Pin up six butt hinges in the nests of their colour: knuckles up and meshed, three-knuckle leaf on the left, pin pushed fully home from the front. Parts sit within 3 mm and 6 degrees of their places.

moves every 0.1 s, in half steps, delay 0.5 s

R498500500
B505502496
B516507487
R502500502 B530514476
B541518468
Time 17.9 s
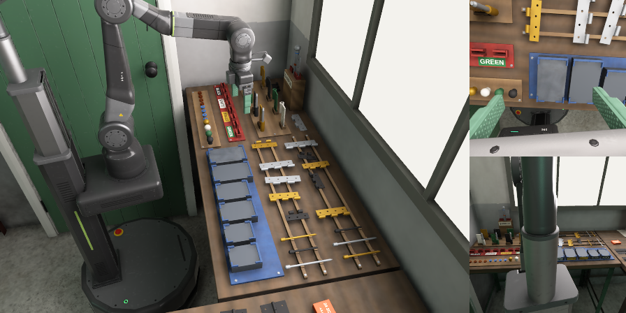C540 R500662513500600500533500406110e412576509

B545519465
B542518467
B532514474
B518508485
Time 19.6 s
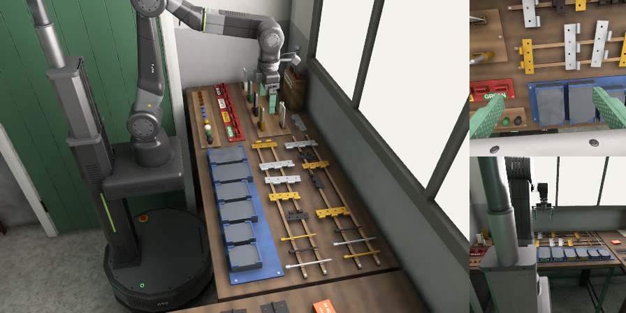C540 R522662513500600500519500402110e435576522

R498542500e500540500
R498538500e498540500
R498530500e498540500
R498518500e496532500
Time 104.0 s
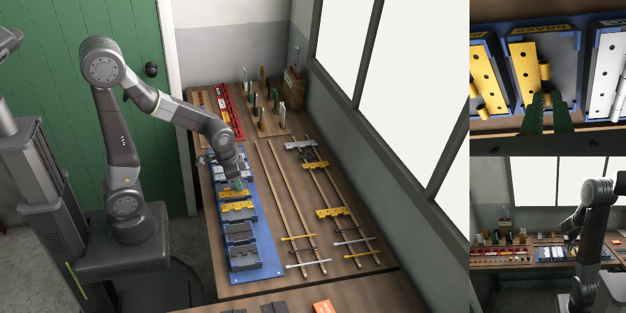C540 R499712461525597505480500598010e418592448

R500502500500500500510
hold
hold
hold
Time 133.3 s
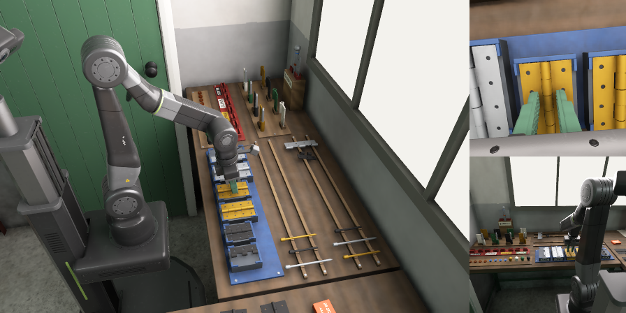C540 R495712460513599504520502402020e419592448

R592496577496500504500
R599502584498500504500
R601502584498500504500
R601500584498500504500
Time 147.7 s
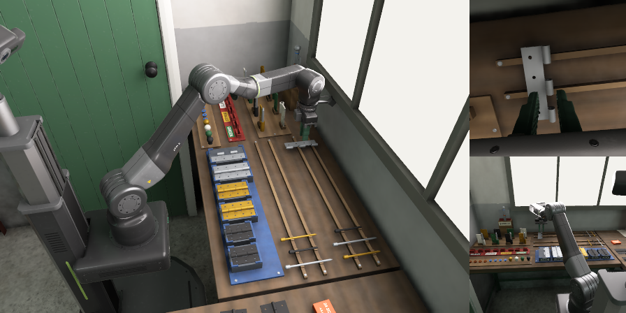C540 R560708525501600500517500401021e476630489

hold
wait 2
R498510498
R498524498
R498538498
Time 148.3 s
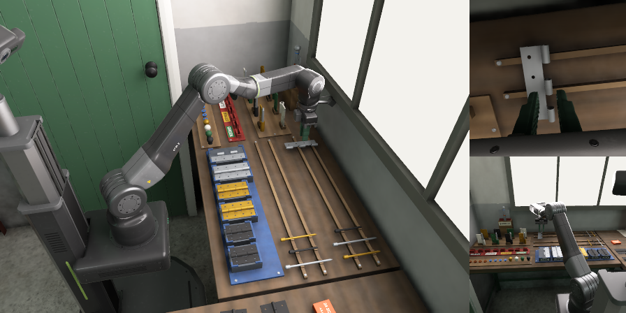C540 R560708525501600500517500401021e476630489

R498542498498500502500
R498534498
R498522498
hold
hold
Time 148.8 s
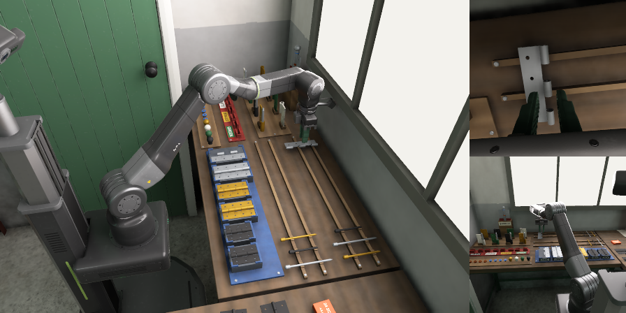C540 R560711524501600500517500401021e477630489

hold
R500500498502500500479
hold
R498498498
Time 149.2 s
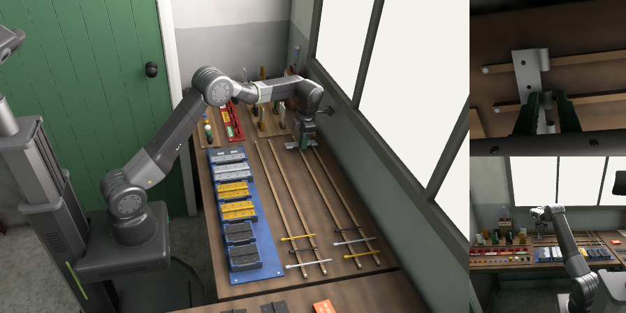C540 R560718524500600499517499401021e478633490

hold
hold
hold
R498496498
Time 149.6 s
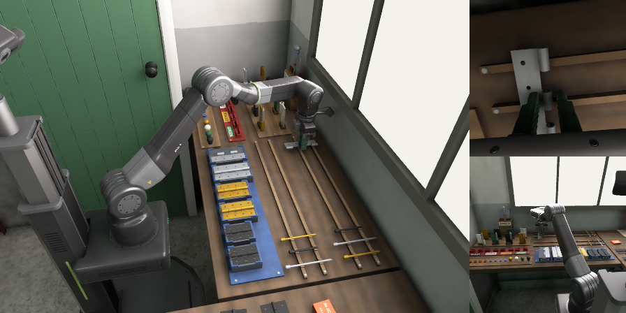C540 R560719524500600500517500401021e478633490

R498484498
R496466496
R479448492
R457440488
R420458480500498500500
R388484471
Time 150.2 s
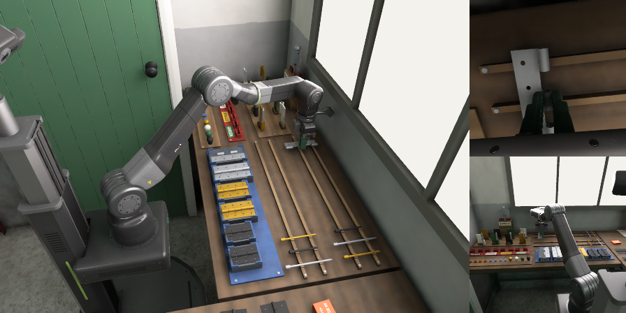C540 R560718524500600500517500401011e478632490

R374496469
R374496469
R374498469500498502500
R376498468
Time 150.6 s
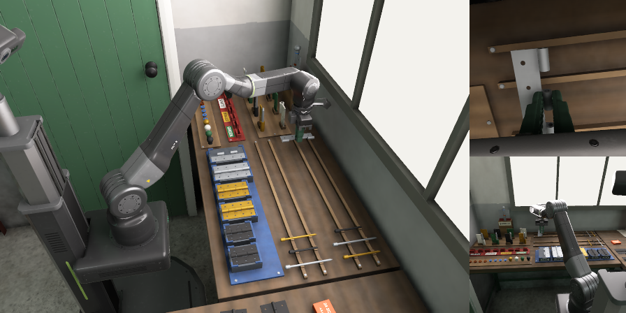C540 R553708523500600500517500401011e473626487

R376498468
R378498470
R391498473500498502500
R409498477
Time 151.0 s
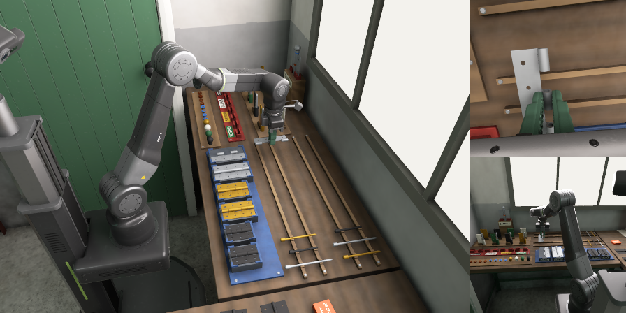C540 R529707517500600500518500402011e454609479

R440502484
R467506491
R485506495
hold
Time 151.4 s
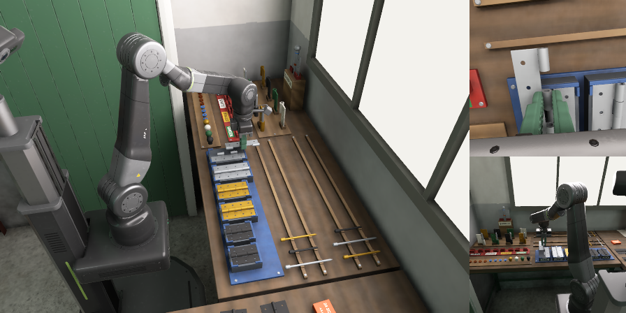C540 R499707510500600500519500402011e436599470

hold
hold
hold
hold
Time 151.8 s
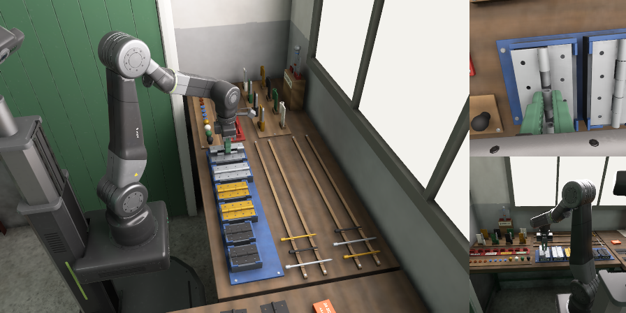C540 R487709507499600500519501402011e427595464

R500500502
hold
R500498500
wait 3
R500502498
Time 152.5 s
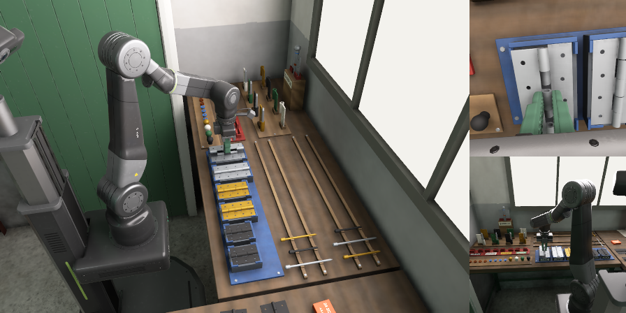C540 R487709507499600500519501402011e427595464

R500504496
R498506496
R498506498
R502502500
R504502500
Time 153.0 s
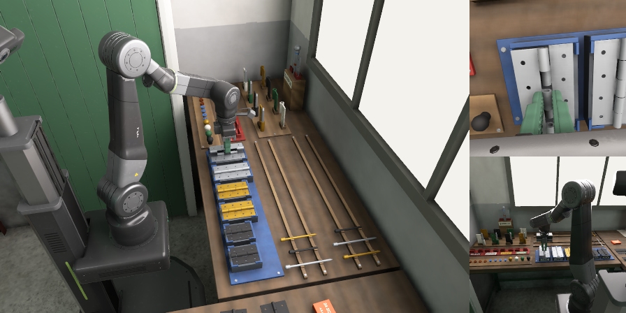C540 R488709507499600500519501402011e427595464

R504502500
R504500500
hold
hold
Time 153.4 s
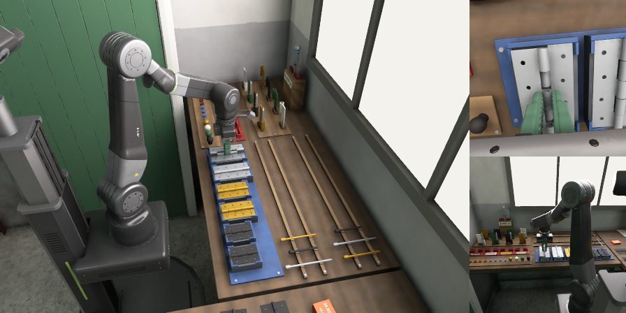C540 R487710507499600500519501402011e427596464

R500500500
R496502498
R496502498500500502500
R496502498500500504500
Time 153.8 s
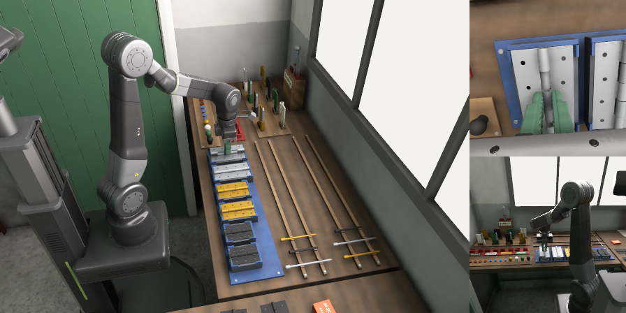C540 R488711507498600500519501402011e428596465

R498504498500500504500
R500504498500500504500
R502502500
R504502500
R504500500500500498500
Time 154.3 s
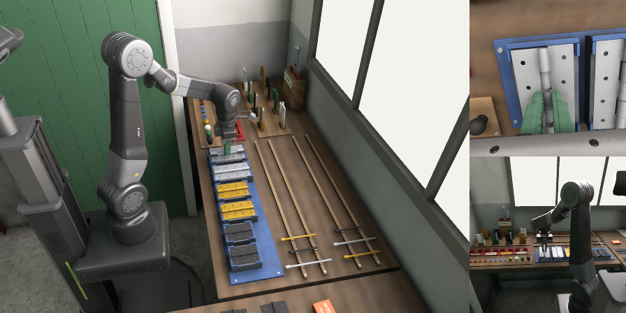C540 R488711507498600500519501402011e428596465

R502502500500500496500
R502504500501500494500
R502504498501500494500
hold
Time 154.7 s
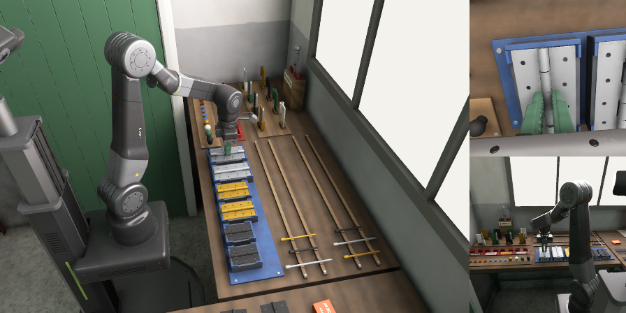C540 R488712507496600500519501402011e429596466

R500500500
hold
hold
R502500500502500500510
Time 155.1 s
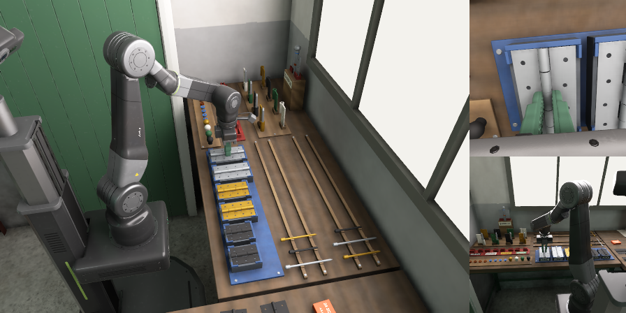C540 R488713507499600501519501402011e429596466

hold
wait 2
R500500498
hold
R500494498
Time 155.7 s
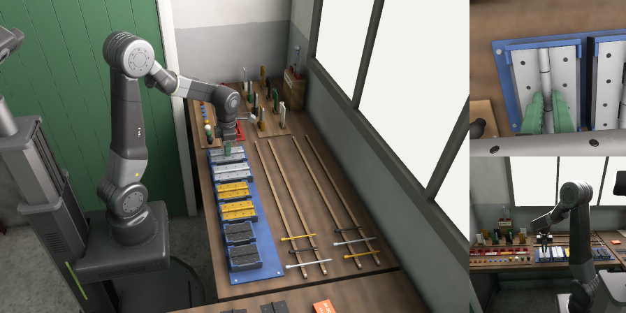C540 R488713507499600501519501402011e429596466

R500480498
R511470485500500498500
R532470461499500494500
R554480436501500490500
R572490416503500486500
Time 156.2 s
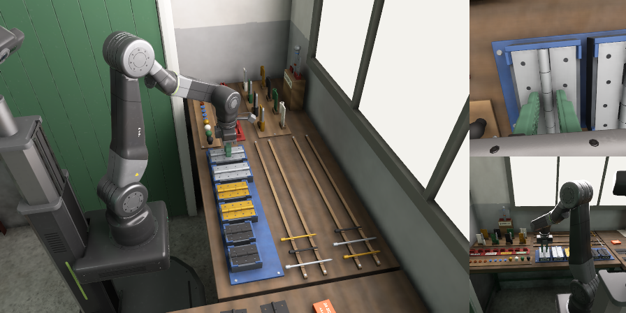C540 R488713507499600501519501402020e429596466

R581498405502500484500
R584500401502500484500
R585498403502500484500
R585498403502500484500
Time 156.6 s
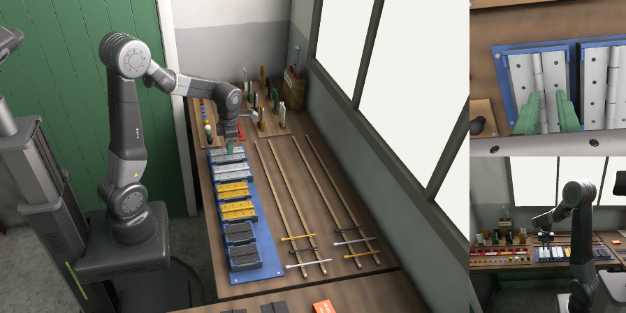C540 R491708503501600501519501402021e427595462

R585500403502500482500
R585498403502500482500
R585498403502500484500
R585498403502500484500
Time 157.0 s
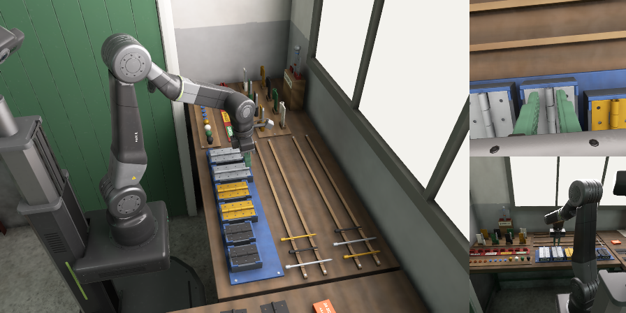C540 R509707483512599503520501402021e430595457

R585498403500502482500
R585498403500502482500
R577498412502500484500
R566498423503500486500
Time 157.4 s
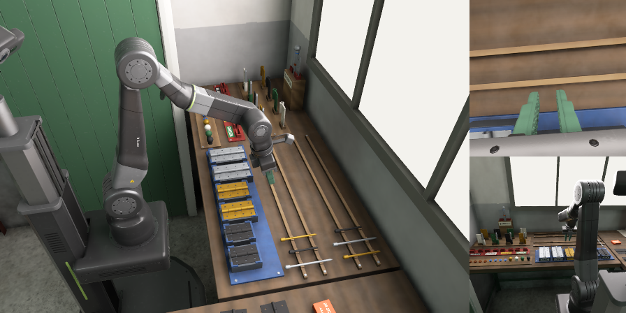C540 R527706462524597506520501402021e438596453

R550496443501500490500
R532498463499500492500
R516498480
R505498493
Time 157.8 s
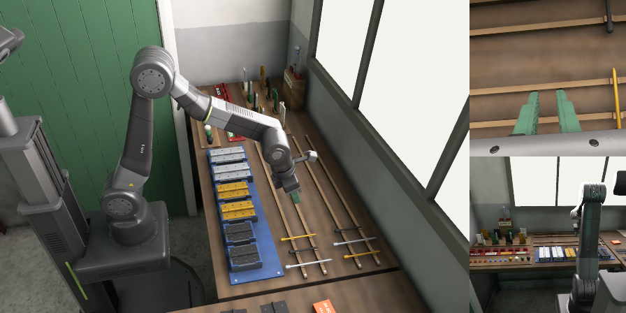C540 R546706441536593507519500402021e449600447

hold
hold
R496498500
hold
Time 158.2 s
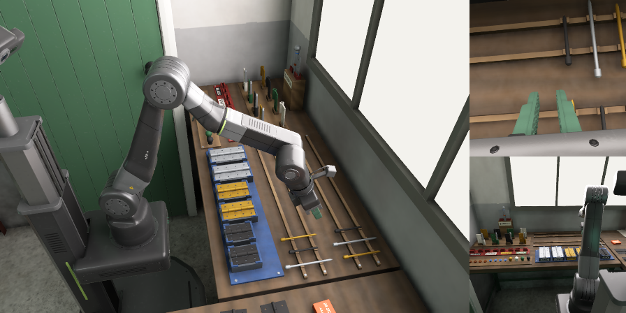C540 R557706428542590509520500402021e456603441

R496498500
R496498502
hold
R496498500
hold
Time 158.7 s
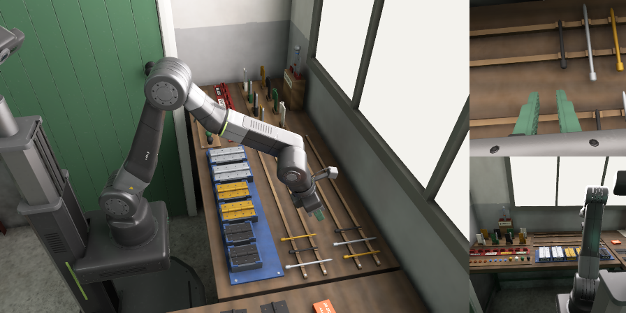C540 R559706426544590508520500402021e457604441

hold
B496499500
B485496500
B469492500
B457489500
